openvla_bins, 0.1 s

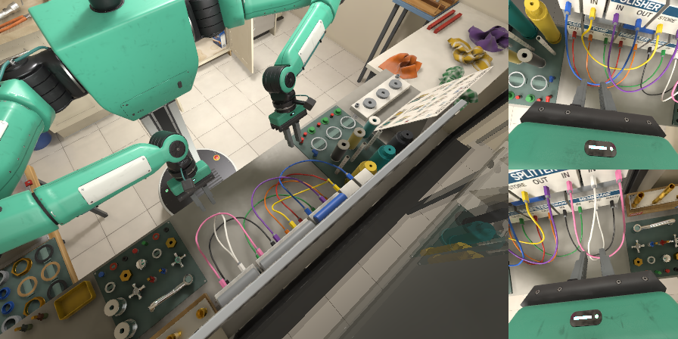R -139 99 676, 31 74 59, -78 56 -29, 24. L 133 -95 767, 31 74 60, -78 56 -28, 24. Base. Camera 923, 0 -45 -89

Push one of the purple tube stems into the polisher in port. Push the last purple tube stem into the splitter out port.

done
